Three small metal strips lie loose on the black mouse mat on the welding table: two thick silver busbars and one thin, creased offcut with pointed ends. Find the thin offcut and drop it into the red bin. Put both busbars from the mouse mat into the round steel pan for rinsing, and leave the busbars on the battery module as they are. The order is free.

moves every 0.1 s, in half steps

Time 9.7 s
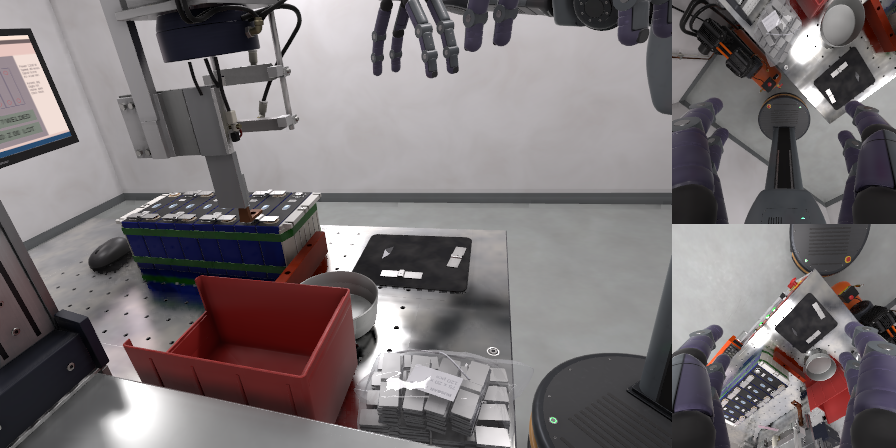C525 R535514448500600500543500410152t522413676i522587676m478587676r478413676e585481535 L555502356500600500457500590151t522588676i522412676m478412676r478588676e639454293

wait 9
R502502498t500501500i500499500m500499500r500501500
R504518492500496500500t500509500i500491500m500491500r500509500
R505534484500492500500t500512500i500488500m500488500r500512500
R507550478500488500500t500511500i500489500m500489500r500511500e492514496
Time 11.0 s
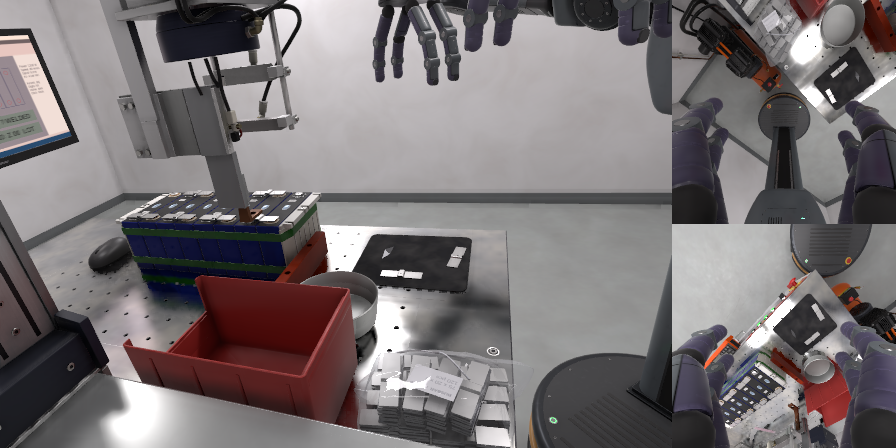C525 R536518446500600500546500411140t522421676i522579676m478579676r478421676e585482535 L556502356500600500457500590151t522588676i522412676m478412676r478588676e639454293

R511560471500486500500t500508499i500490499m500490499r500510499e490518496
R511564469500486500500t500505500i500489500m500489500r500511500e488514493
R511560469498484500500t500505500i500489500m500489500r500511500e492506494
R511560469498484500500t500506500i500488500m500488500r500512500
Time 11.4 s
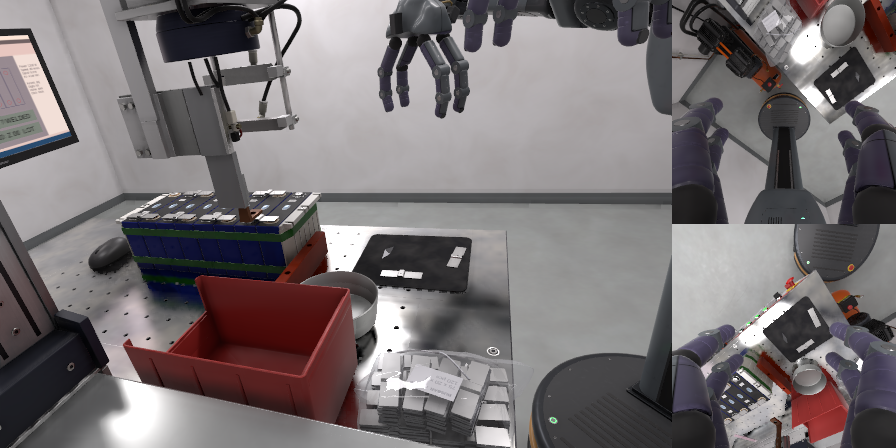C525 R538531440501600500556500417118t522429676i522566676m478566676r478434676e582484534 L555502356500600500457500590151t522588676i522412676m478412676r478588676e639454293

R511562469500484502500t500508500i500489500m500489500r500511500
R511562469500484500500t500508500i500489500m500489500r500511500
R513562467498484500500t500508500i500488500m500488500r500512500
R511562467498484500500t500509500i500488498m500488498r500512498
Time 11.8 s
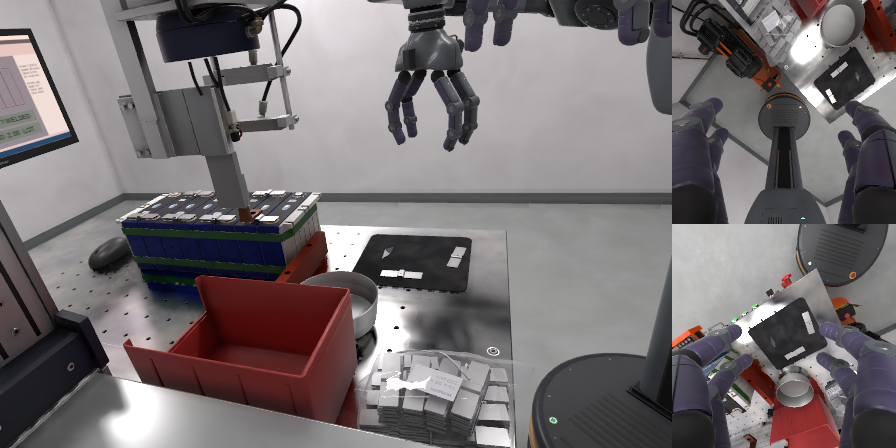C525 R541545433500600501566500425095t522439676i522553676m478553676r478447676e579483531 L555502356500600500457500590151t522588676i522412676m478412676r478588676e639454293

R511560469498484500500t500509500i500488493m500488493r500512493e479506483
R513558467498484500500t500509500i500488486m500488486r500512486e477508481
R512560465498484500500t500509500i500488482m500488482r500512482e475508479
R512560465498484502500t500511493i500489487m500489487r500511487e475500475
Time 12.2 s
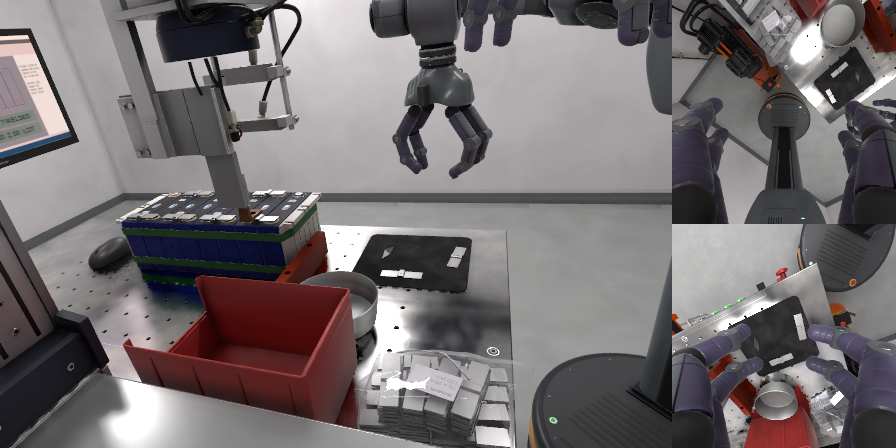C525 R543559425501600500575500433067t522450676i522536663m478536663r478464663e573483526 L555502356500600500457500590151t522588676i522412676m478412676r478588676e639454293

R513560467500484502500t500512488i500490493m500490493r500510493
R511560469500484500500t500512483i500490498m500490498r500510498
R511562471498484500500t500512486i500494499m500494499r500506499
R509562474498484500500t500510491i500496499m500496499r500504499
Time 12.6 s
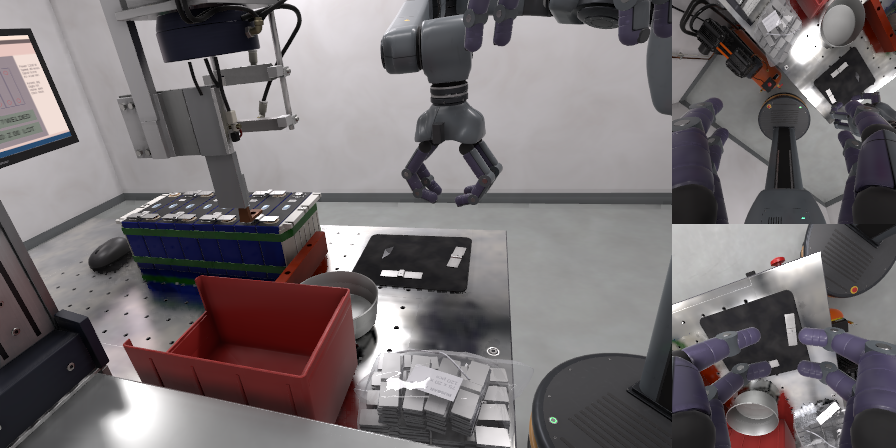C525 R546573418500600501582500443040t522466659i522525656m478525656r478475656e566483519 L555502356500600500457500590151t522588676i522412676m478412676r478588676e639454293

R507560480498486500500t500508497i500498500m500498500r500502500
R505554484498488500500t500506499
R504544490500490502500t500505500
R504534494e489516488
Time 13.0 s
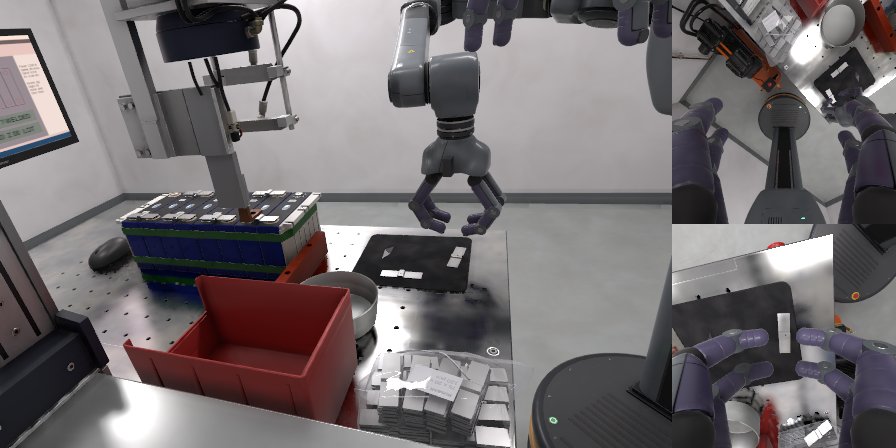C525 R547585414500600501588500452029t522475656i522523656m478523656r478477656e562484513 L555502356500600500457500590151t522588676i522412676m478412676r478588676e639454293

R504526496498500500500t500502500e496522496
R502514498
R500504500
hold
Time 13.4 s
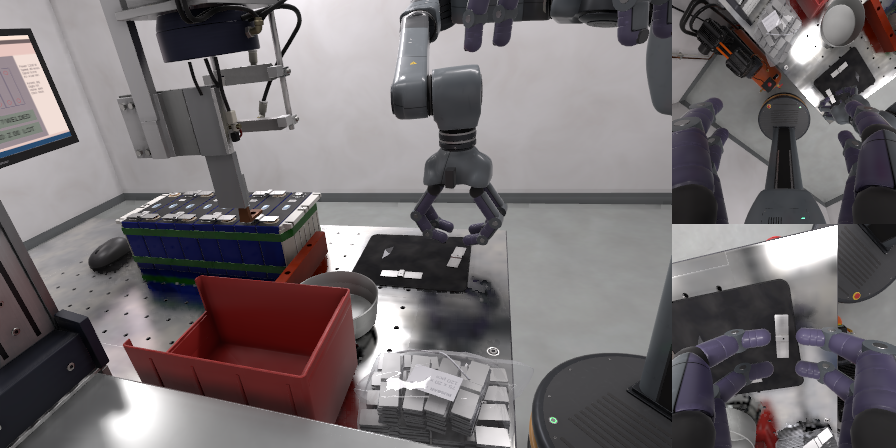C525 R547589413500600500588500452027t522477656i522523656m478523656r478477656e561487512 L555502356500600500457500590151t522588676i522412676m478412676r478588676e639454293

hold
R500516500
R498532500
R496538500
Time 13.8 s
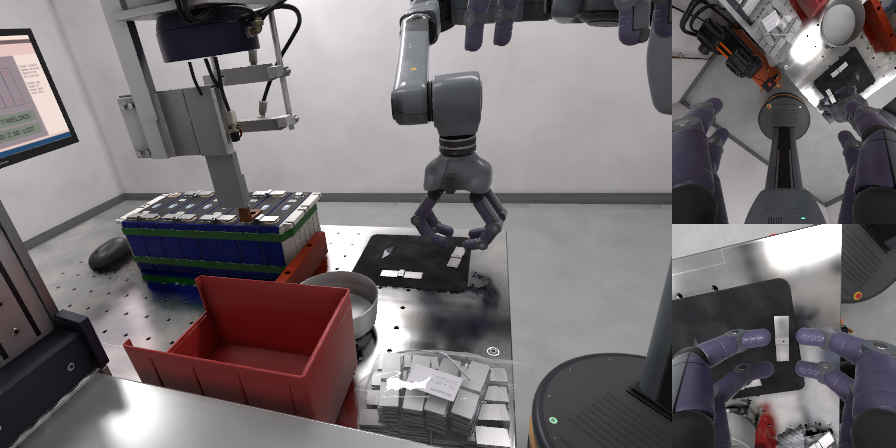C525 R547593414500600500588500452027t522477656i522523656m478523656r478477656e560488511 L556502356500600500457500590151t522588676i522412676m478412676r478588676e639454293

R496538498
R500530498
R500522500
R500512500
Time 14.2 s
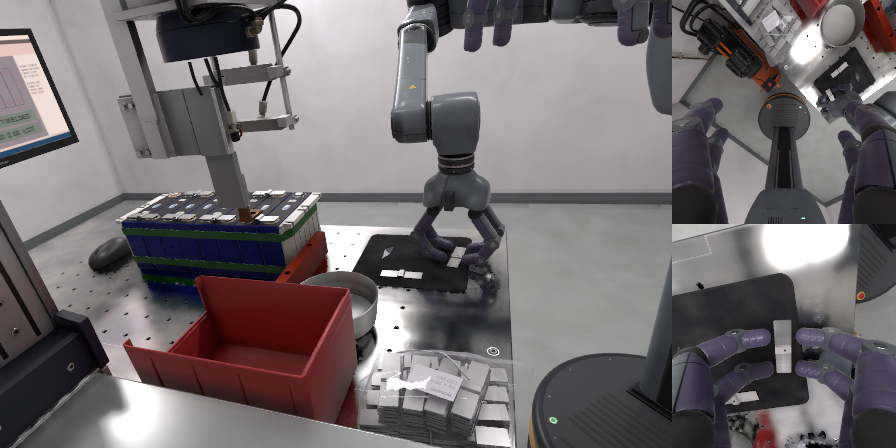C525 R546600413500600500588500452027t522477656i522523656m478523656r478477656e559490509 L555502356500600500457500590151t522588676i522412676m478412676r478588676e639454293

R500508500
hold
hold
hold
Rt500508500i500495500m500495500r500505500
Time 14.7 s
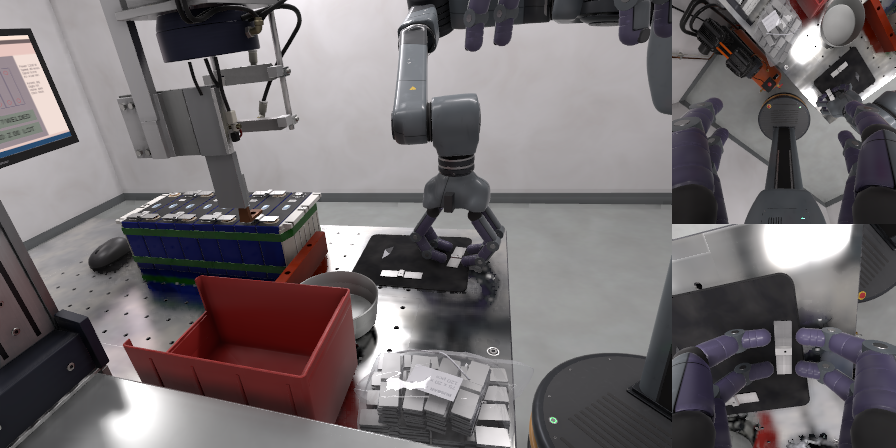C525 R546600413500600500588500452027t522477656i522523656m478523656r478477656e559490509 L556502356500600500457500590151t522588676i522412676m478412676r478588676e639454293

R500504500t500510500
R502502502t500504500
Rt500502500i500495500m500495500r500505500
R500500500t500501500i500495500m500495500r500505500
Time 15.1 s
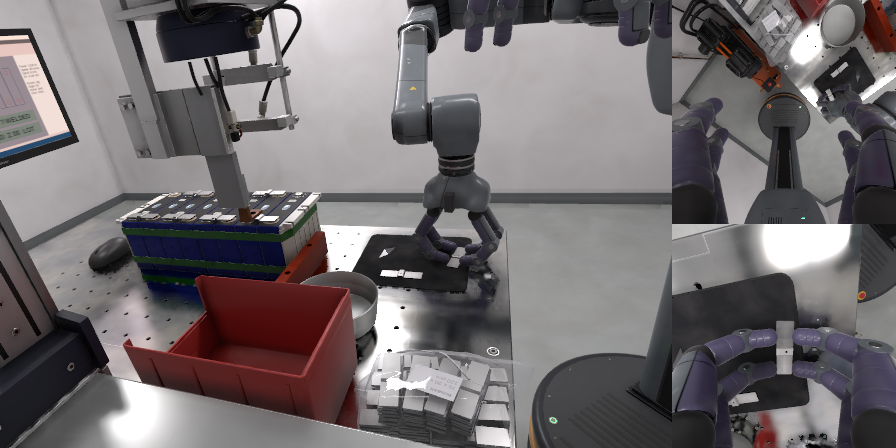C525 R546600413500600500588500452015t522484655i522518656m478518656r478482656e559490509 L555502356500600500457500590151t522588676i522412676m478412676r478588676e639454293

hold
R500502500t500499499i500499499m500499499r500501499
Rt500500498i500496497m500496497r500503497
R500502502t500502497i500493496m500493496r500506496
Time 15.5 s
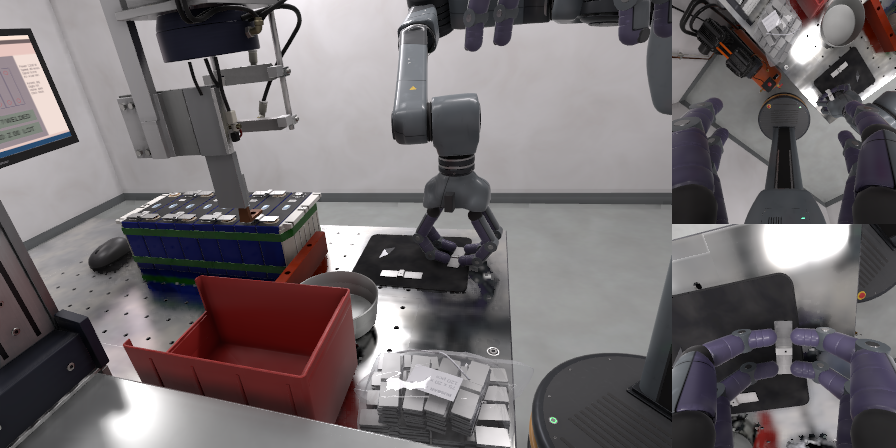C525 R546600413500600500588500452014t522483655i522517655m478517656r478483656e559490509 L556502356500600500457500590151t522588676i522412676m478412676r478588676e639454293

Rt500503498
Ri500494497r500507497
R500500500
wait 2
R500492500
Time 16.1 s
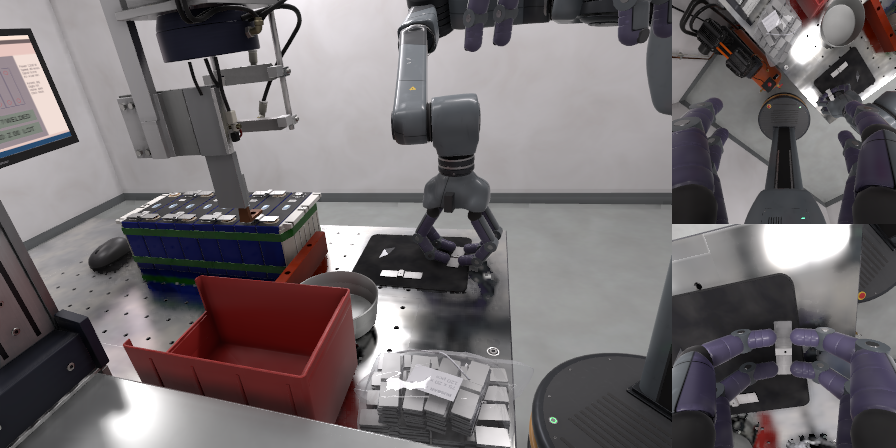C525 R546600413500600500588500452014t522483655i522516655m478516655r478483656e559490509 L555502356500600500457500590151t522588676i522412676m478412676r478588676e639454293

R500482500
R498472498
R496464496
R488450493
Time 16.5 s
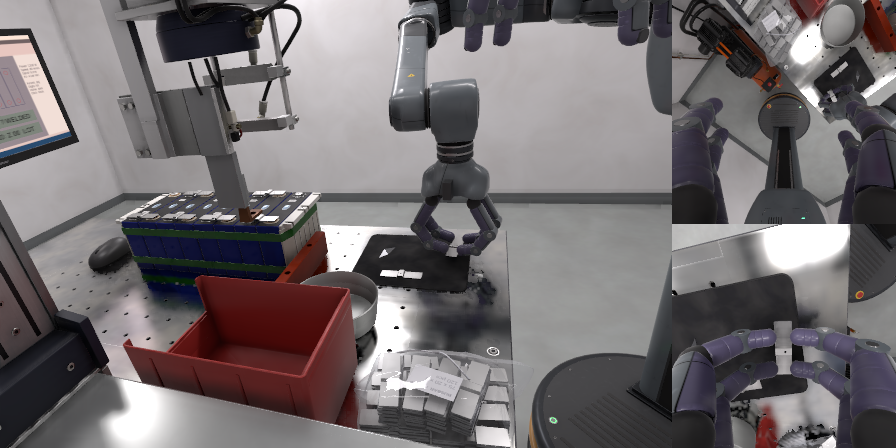C525 R545593413500600500588500452014t522483655i522516655m478516656r478483656e560489511 L555502356500600500457500590151t522588676i522412676m478412676r478588676e639454293

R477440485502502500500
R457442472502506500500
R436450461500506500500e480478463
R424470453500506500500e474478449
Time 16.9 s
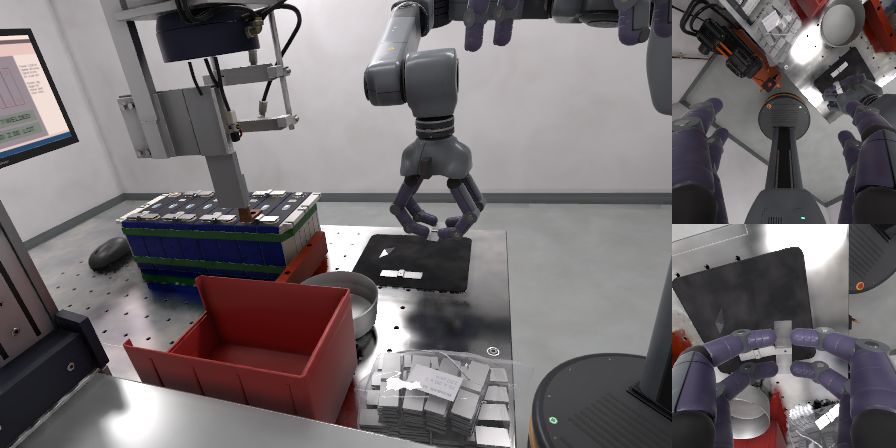C525 R534581406500600500586500449010t522485654i522514654m478515655r478484655e558485507 L556502356500600500457500590151t522588676i522412676m478412676r478588676e639454293

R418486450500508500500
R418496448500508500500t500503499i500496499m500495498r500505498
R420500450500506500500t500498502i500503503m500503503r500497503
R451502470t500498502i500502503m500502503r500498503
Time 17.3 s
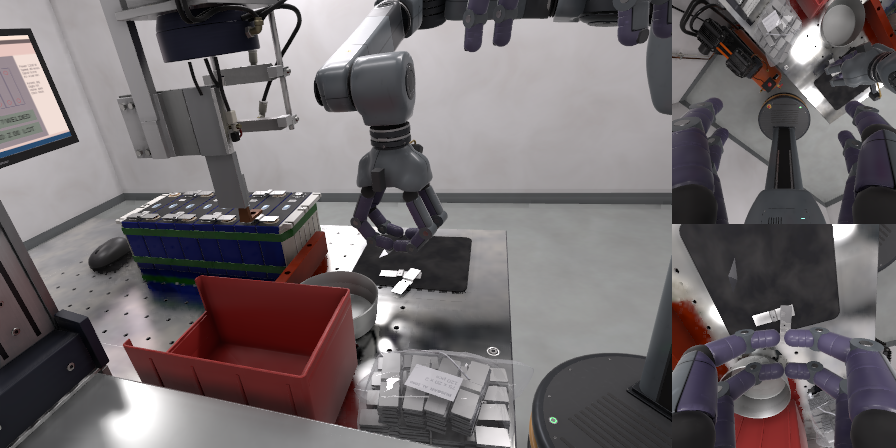C525 R517580395501600501583500444006t522486654i522511654m478511654r478489654e551484492 L555502356500600500457500590151t522588676i522412676m478412676r478588676e639454293

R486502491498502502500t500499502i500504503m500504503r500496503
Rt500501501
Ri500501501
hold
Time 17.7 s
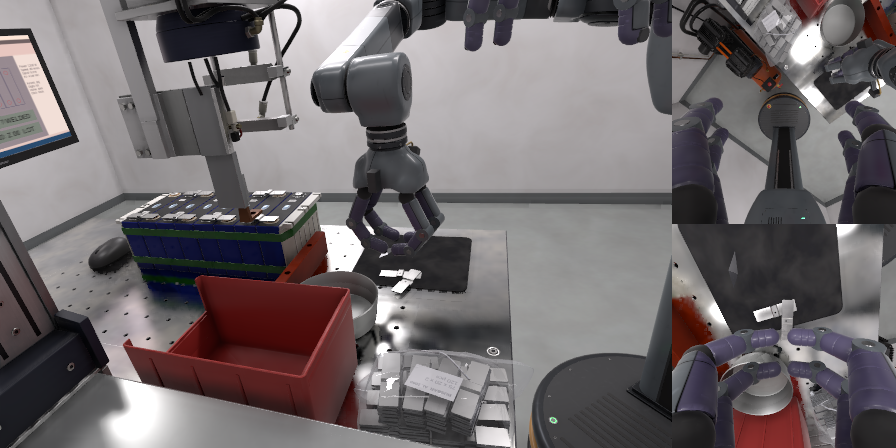C525 R516580395500600500583500444009t522486656i522514656m478513656r478487656e550485491 L556501357500600500457500590151t522588676i522412676m478412676r478588676e639454293

hold
R508514506500502500500t500494500i500506500m500506500r500494500
R519528515500504500500t500491500i500509500m500510500r500490500
R523540521500506500500
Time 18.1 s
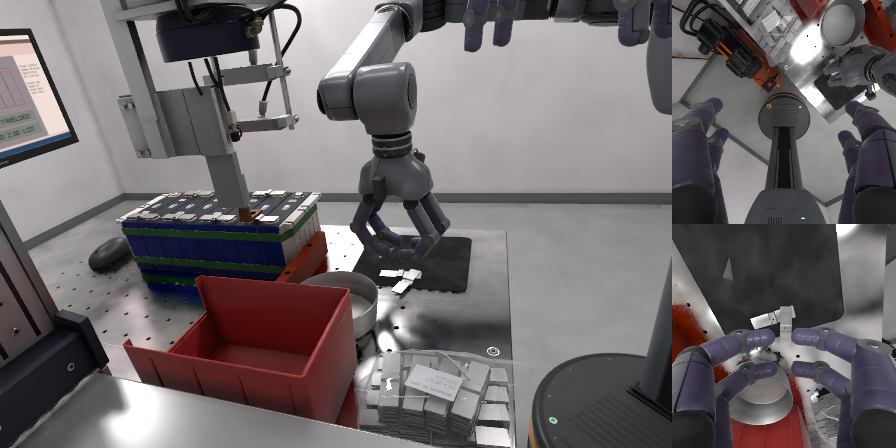C525 R519584397500600500581500442021t522480656i522519656m478519656r478480656e551486492 L555502356500600500457500590151t522588676i522412676m478412676r478588676e639454293

R521546521500506500500
R519550517500504500500
R515548511i500501500
R508540508500502500500
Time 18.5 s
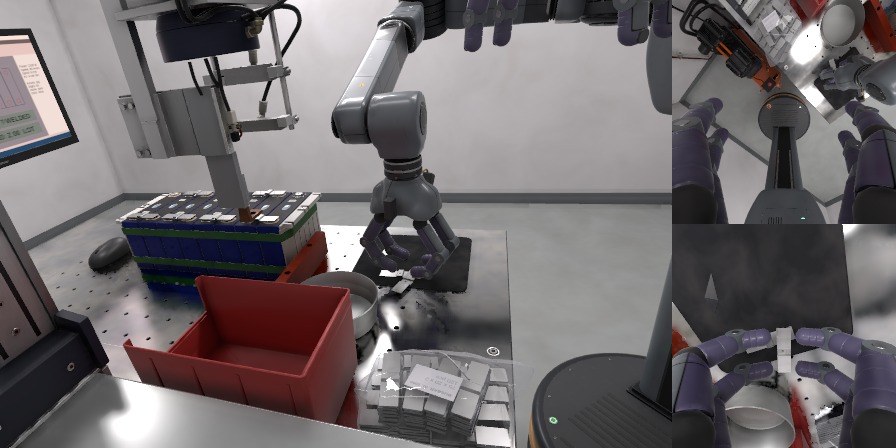C525 R522595400500600500580500440027t522477656i522523656m478523656r478477656e551489494 L555502356500600500457500590151t522588676i522412676m478412676r478588676e639454293

R504530504
R500522500
R500516500
R500510500
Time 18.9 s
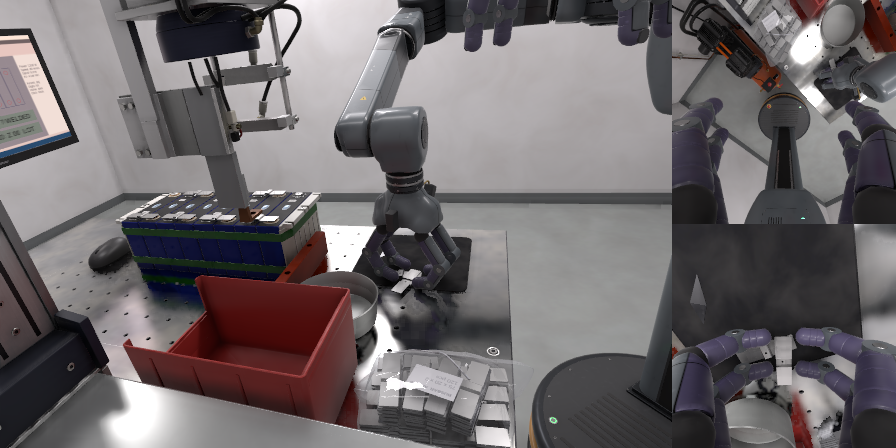C525 R523600401500600500580500439027t522477656i522523656m478523656r478477656e551492494 L555502356500600500457500590151t522588676i522412676m478412676r478588676e639454293

R500506500
R500504500
hold
hold
Rt500504500i500496500m500496500r500504500
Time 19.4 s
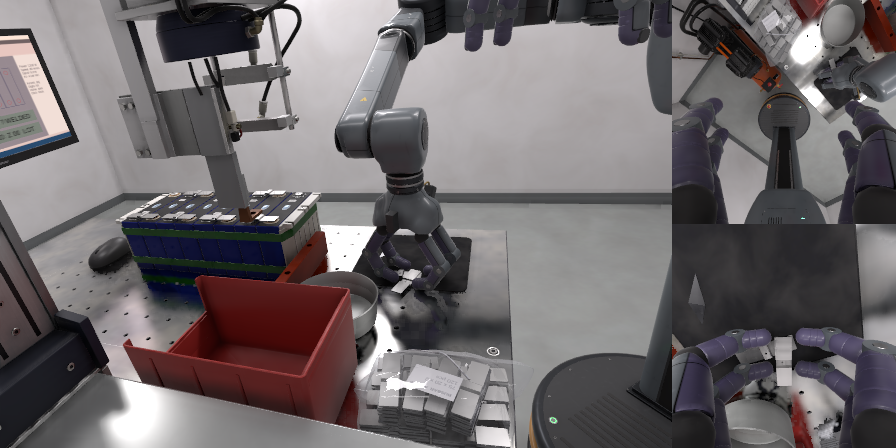C525 R523600401500600500580500439027t522477656i522523656m478523655r478477655e551492494 L556502356500600500457500590151t522588676i522412676m478412676r478588676e639454293

Rt500505500i500495500r500510500
Rm500495500
R500502500t500503500i500495500m500496500r500505500
Rt500502500i500495500m500496500r500503500
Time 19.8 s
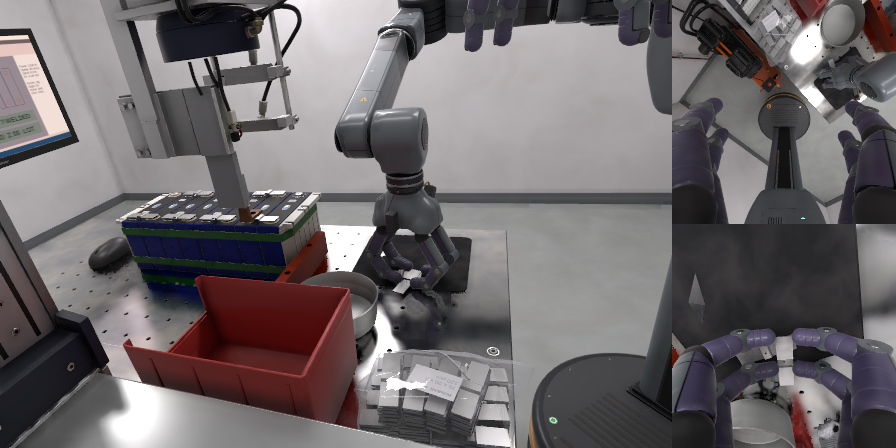C525 R522600400500600500579500439017t522482656i522518656m478519656r478484656e551492494 L556502356500600500457500590151t522588676i522412676m478412676r478588676e639454293

Rt500502500m500501500r500499500
Rt500499500i500499500m500499500r500502500
Rt500501499i500497498m500496498r500505498
Ri500497498m500495498
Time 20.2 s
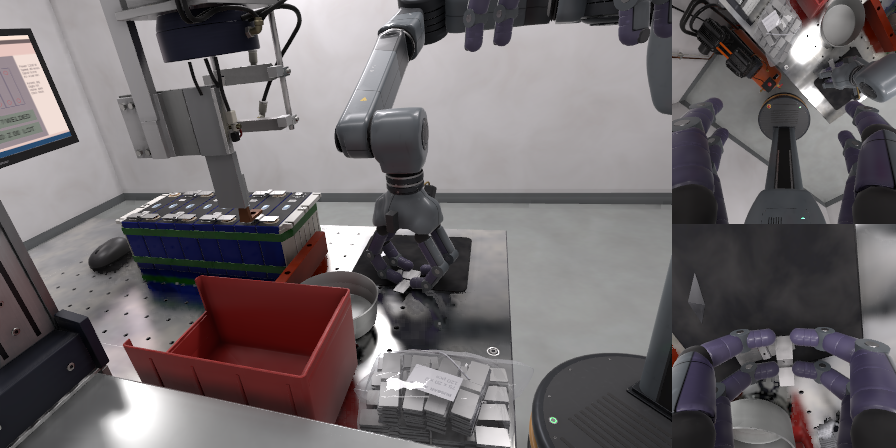C525 R523600400500600500579500439015t522482655i522516655m478519655r478484656e551492494 L556502356500600500457500590151t522588676i522412676m478412676r478588676e639454293

Rt500501499
hold
hold
R500494500
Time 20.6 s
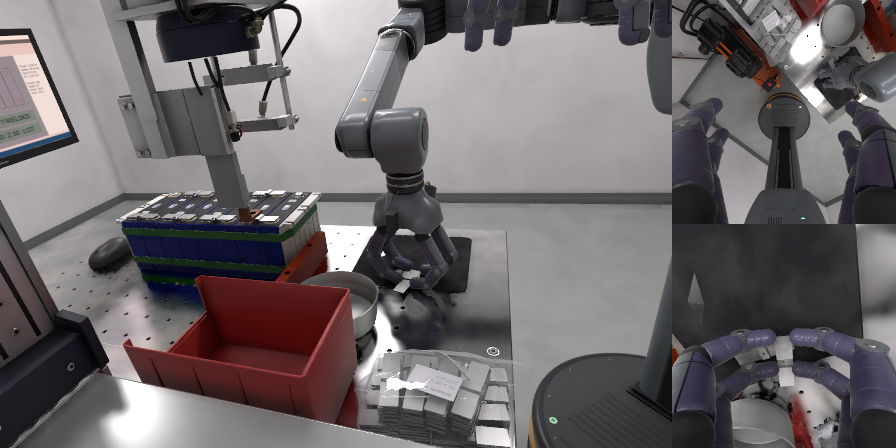C525 R523600400500600500580500439014t522483655i522515655m478518655r478484656e551492494 L556502356500600500457500590151t522588676i522412676m478412676r478588676e639454293

R500484500
R498474500500502500500
R496462498r500505497
R492448492t500501499i500498499m500495498r500506497
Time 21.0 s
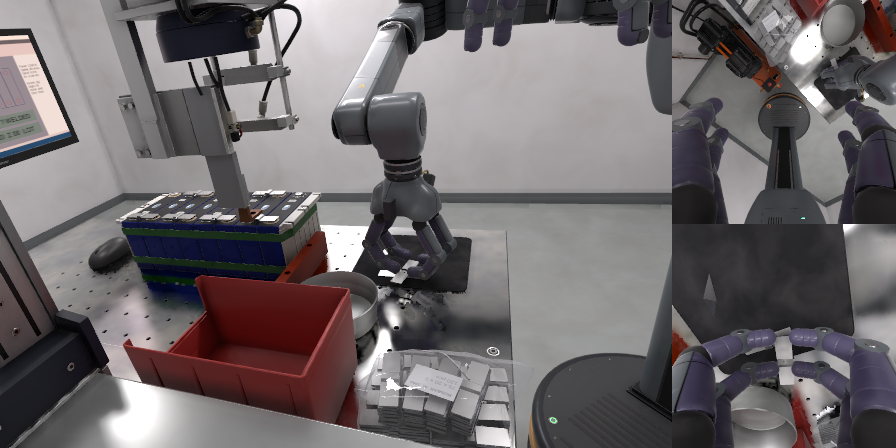C525 R522593400500600500579500439014t522483655i522515655m478518655r478484656e552490495 L555502356500600500457500590151t522588676i522412676m478412676r478588676e639454293

R481440487500502500500t500502499i500497498m500494497r500507496
R465440476i500496498
R448450466m500493497r500508496
R438470459
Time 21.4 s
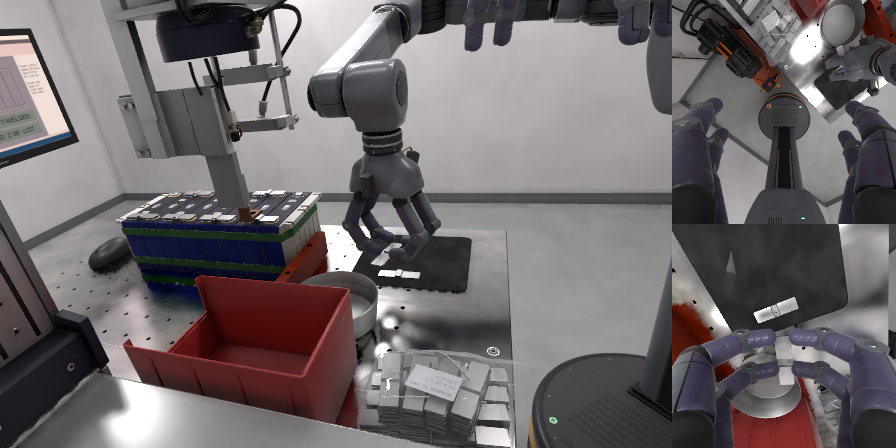C525 R513581394500600500578500438013t522483655i522515655m478518655r478484656e550487491 L556502356500600500457500590151t522588676i522412676m478412676r478588676e639454293

R432490453502502500500e481500433
R430504451e483502427
R430510453
R436516459498502502500
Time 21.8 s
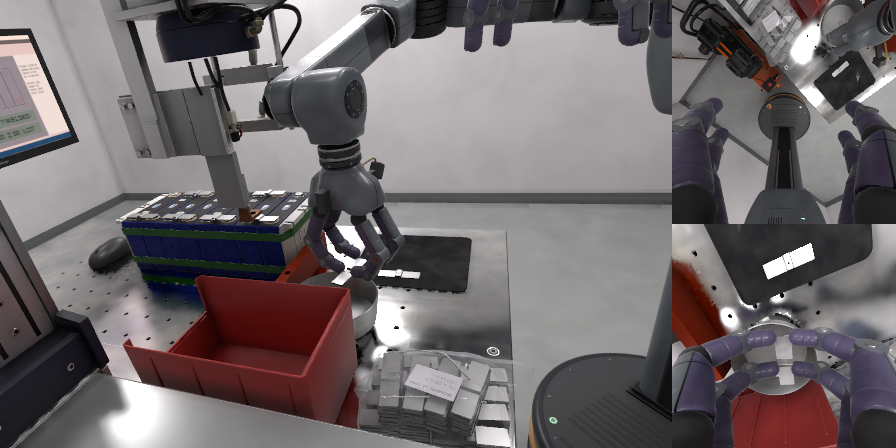C525 R497582384501600501578500437013t522483655i522515655m478518655r478484656e546488475 L555502356500600500457500590151t522588676i522412676m478412676r478588676e639454293

R446518466r500508495
R463518476498502502500i500496499
R477514485500502502500
R490508494
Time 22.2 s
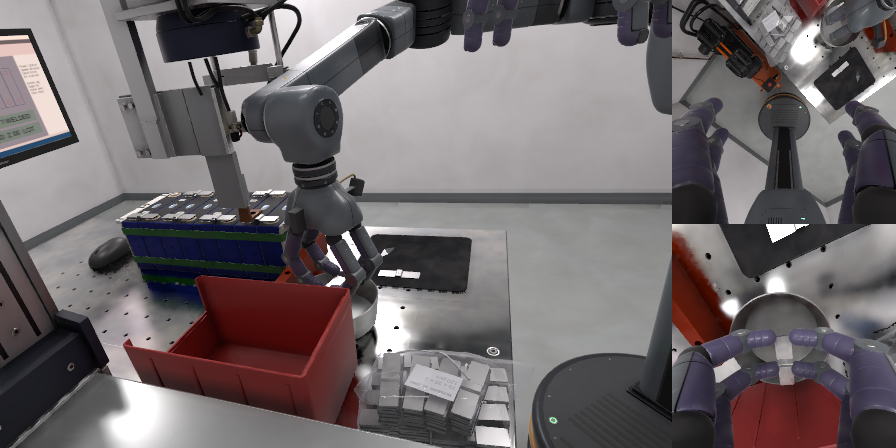C525 R490585379501600501577500436013t522483655i522515655m478518655r478484656e545492465 L555502356500600500457500590151t522588676i522412676m478412676r478588676e639454293

hold
R500500502
hold
R500502500
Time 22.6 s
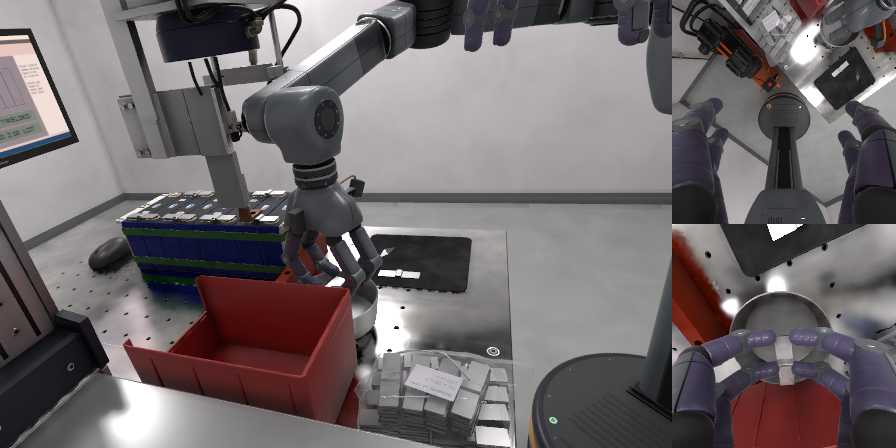C525 R489585379500600500577500436013t522483655i522515655m478518655r478484656e545492465 L555502356500600500457500590151t522588676i522412676m478412676r478588676e639454293

R498514500
R498526498
R500530498
R500528500
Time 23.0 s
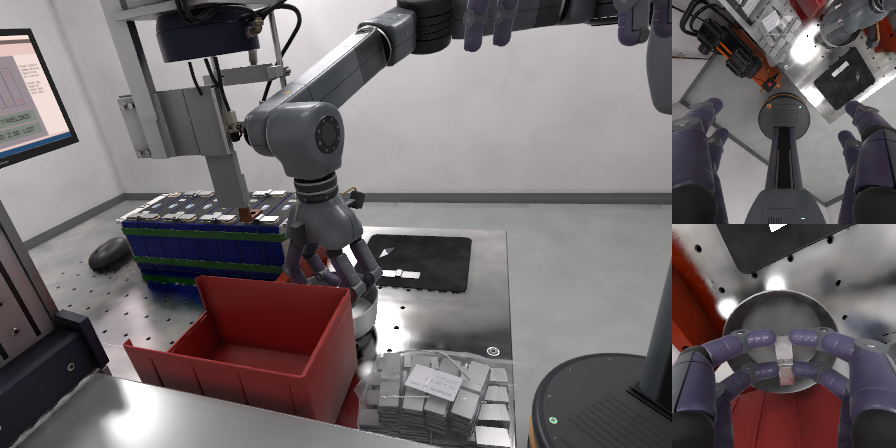C525 R489590379500600500577500436013t522483655i522515655m478518655r478484656e545495463 L555502356500600500457500590151t522588676i522412676m478412676r478588676e639454293

R500524500m500493496
R500498500
hold
hold
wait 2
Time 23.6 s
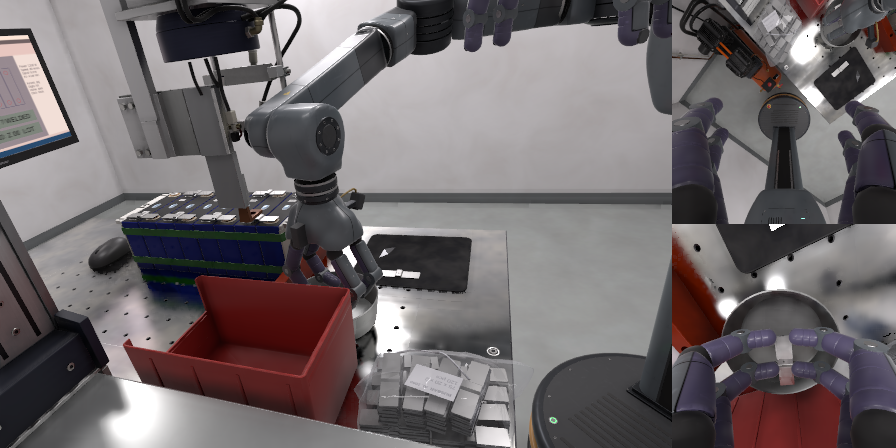C525 R489590379500600500577500436013t522483655i522515655m478518655r478484656e545495463 L555502356500600500457500590151t522588676i522412676m478412676r478588676e639454293

R498500504506500508500
R494500506513500515500
R490502508515500517500
R489506515515500519500
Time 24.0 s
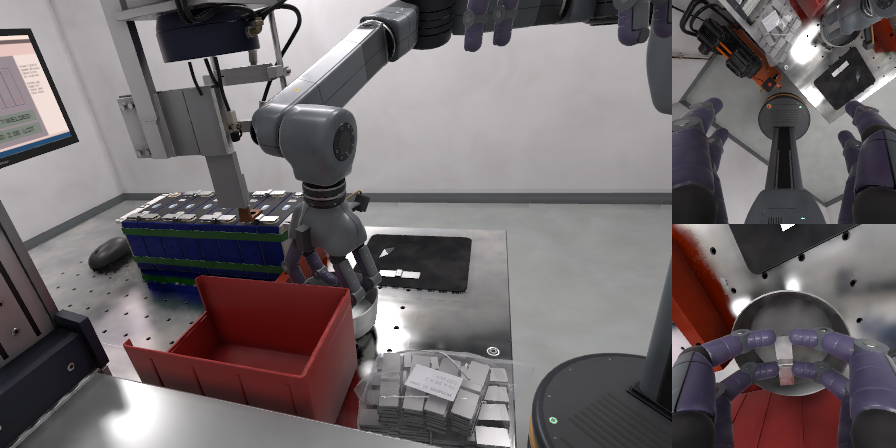C525 R487591381489599509576514437013t522483655i522515655m478518655r478484656e545492461 L556502356500600500457500590151t522588676i522412676m478412676r478588676e639454293

R489510515513500515500
R489510513509500512500
R490508508506500508500
R496506506
